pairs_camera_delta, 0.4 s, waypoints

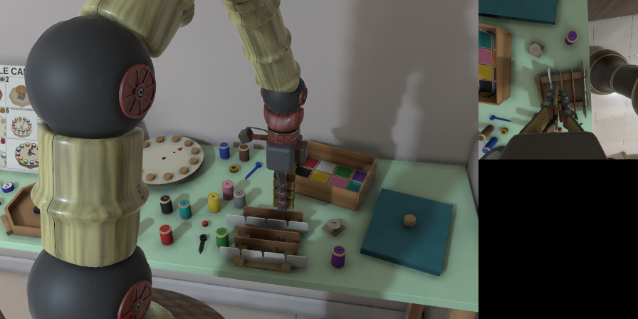R 97 96 1063, 5 80 60, -29 59 -75, 0. Base. Camera 843, -5 -79 -61

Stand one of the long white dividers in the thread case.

position x=-10 y=+15 z=-7 rotation rx=-0.1 ry=-0.8 rz=-0.6 grip=+18
